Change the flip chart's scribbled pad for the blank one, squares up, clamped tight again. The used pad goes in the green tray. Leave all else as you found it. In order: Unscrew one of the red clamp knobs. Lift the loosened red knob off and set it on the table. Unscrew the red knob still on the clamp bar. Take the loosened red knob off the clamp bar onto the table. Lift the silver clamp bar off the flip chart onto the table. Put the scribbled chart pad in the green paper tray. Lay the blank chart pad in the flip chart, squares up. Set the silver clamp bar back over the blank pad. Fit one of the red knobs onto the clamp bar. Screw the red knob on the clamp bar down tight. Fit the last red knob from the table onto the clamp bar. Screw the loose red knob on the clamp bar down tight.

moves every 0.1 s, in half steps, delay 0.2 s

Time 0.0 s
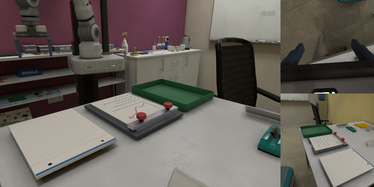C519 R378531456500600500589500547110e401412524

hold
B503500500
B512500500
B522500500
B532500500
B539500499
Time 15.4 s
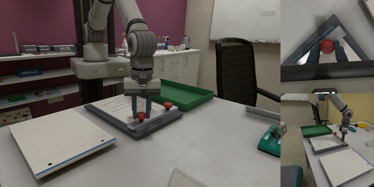C519 R496570384500600500401500483032e465455452

R500494500500500500510
R500494500500500500509
hold
hold
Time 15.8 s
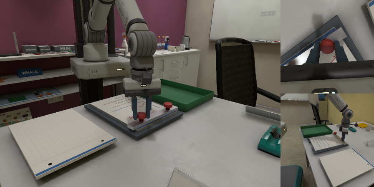C519 R496570384500600500403500478032e465455451

R498502500500508500500
R498502500500550500500
R500500502500596500500
R500500502500616500500
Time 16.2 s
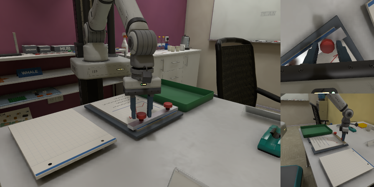C519 R496570383500600500402500480041e465455452

R500500500500620500500
R500500500500620500500
R500500500500620500500
R500500502500620500500
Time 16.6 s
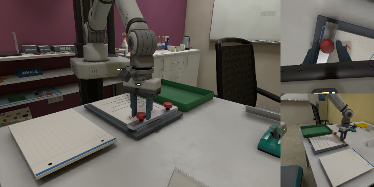C519 R496570383500600500417500555041e465455452

R500500500500620500500
R500500500500620500500
R500500500500620498500
R500500502500620498500
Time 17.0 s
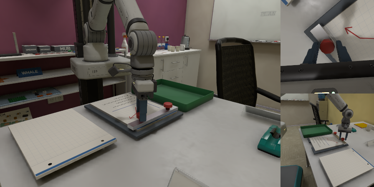C519 R496570384499600500491500600041e465455452

R498500500502620500500
R500500500502620500500
R500500500500620500500
R500498502500620500500
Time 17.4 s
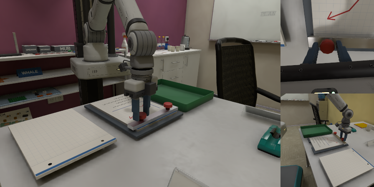C519 R496570384500600500573500569041e465456451

R500500500500620500500
R500500500500622500500
R500500500500622500500
R500500500500620498500
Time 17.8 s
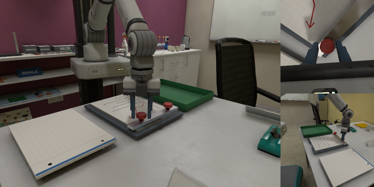C519 R496570384500600500599500486041e465456451

R500500500500620498500
R500500500500620500500
R500500500500612500481
R500500500500570500500
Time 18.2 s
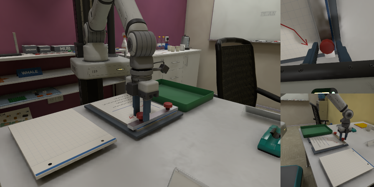C519 R496570384501600500550500414041e465456451

R498500500500526500500
hold
R500498500
hold
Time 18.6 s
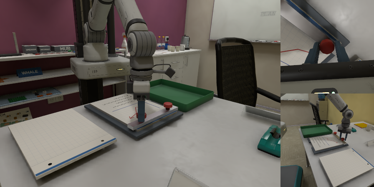C519 R496571384500600500499500400033e465456451

R500498500500490500500
R500498500500450500500
R500498500498406500500
R500498500498384500500
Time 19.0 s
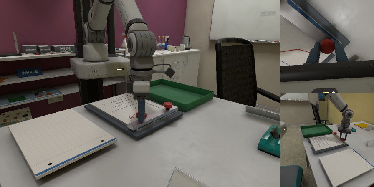C519 R496571384500600500501500400032e465456451

R500498500498380500500
R500498500498380500500
R500498500498380500500
R500498500498378500500
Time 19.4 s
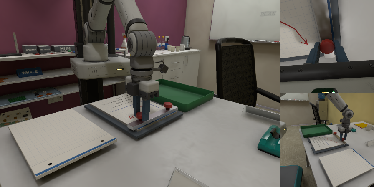C519 R496570384500600501571500430032e465456451

R500496500498378500500
R500496500500380500500
R500496500500380500500
R500496500500380500500
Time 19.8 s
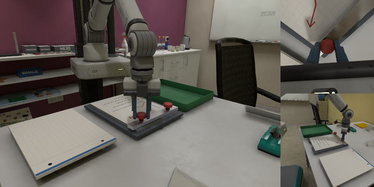C519 R496570384500600500599500513032e465456451

R498496500500380500500
R498496500500380500500
R498496500500380500500
R498496500500380500500
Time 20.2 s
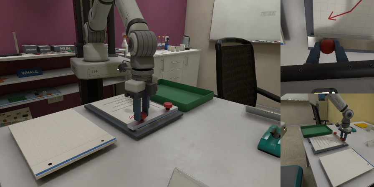C519 R496570384500600500552500585032e465456451

R498494500500380500500
R498494500500378500500
R498494500500378500500
R498494500500380500500
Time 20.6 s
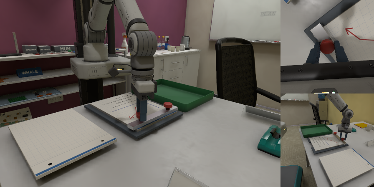C519 R496570384499600500466500594032e465456451

R498494500500380500500
R498494500498380500500
R500494500498388500500
R500494500500430500500
